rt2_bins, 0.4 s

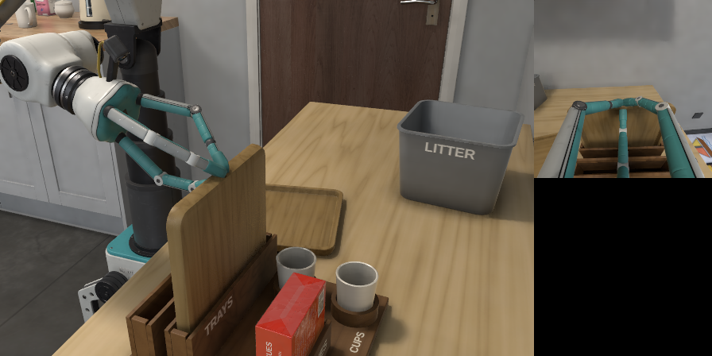R 573 -677 233, 94 -8 -33, -24 -85 -47, 2, tips 0 -5 198, 4 2 199, -12 7 199. Base. Camera 834 -1175 497, -33 83 -44, 93 36 -1

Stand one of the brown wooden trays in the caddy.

0 128 128 127 130 128 126 248 128 118 131 143 136 134 113 137 134 128 128 128
